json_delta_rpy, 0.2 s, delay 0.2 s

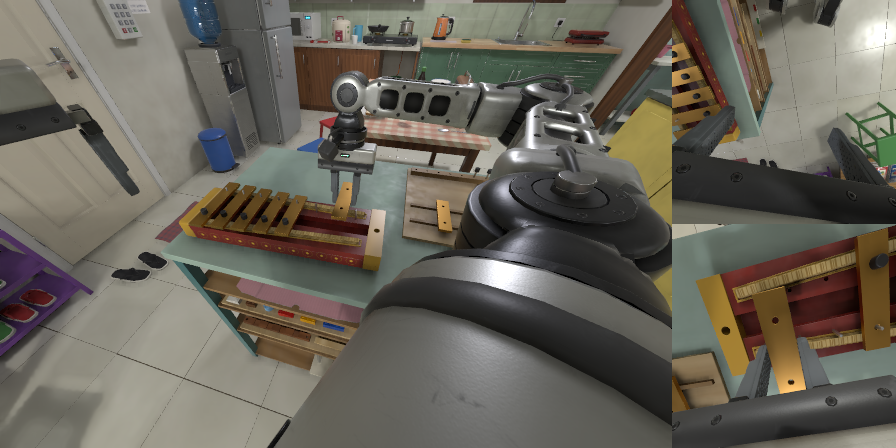R 336 -393 111, -6 12 -99, 90 44 0, 32. L 428 -21 275, 0 0 -100, 0 100 0, 110. Base. Head -51 44. Camera 92 -64 429, 45 -55 -70, -77 -63 0

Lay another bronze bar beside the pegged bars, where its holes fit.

{"right": {"position": {"x": 15.3, "y": 18.1, "z": -9.2}, "grip": 0.15}}
